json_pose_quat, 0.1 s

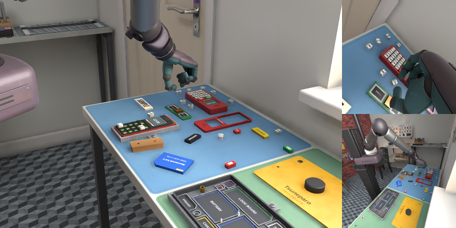R 603 -94 59, 4 -3 -100, 97 -25 5, 6, tips 17 31 107, 18 62 108, 7 43 74, -10 40 66, -22 39 60. Base. Camera -260 -647 450, 75 51 -41, 56 -83 0
{"arm": {"position": [0.603, -0.094, 0.059], "rotation": [0.024, 0.791, 0.611, 0.008], "gripper": 0.006, "thumb": [0.017, 0.031, 0.107], "index": [0.018, 0.062, 0.108], "middle": [0.007, 0.043, 0.074], "ring": [-0.010, 0.040, 0.066], "little": [-0.022, 0.039, 0.060]}, "base": [0.000, 0.000, 0.000]}

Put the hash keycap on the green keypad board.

{"arm": {"position": [0.679, -0.085, 0.059], "rotation": [0.003, 0.897, 0.441, -0.001], "ring": [-0.010, 0.040, 0.065], "little": [-0.021, 0.039, 0.059]}}
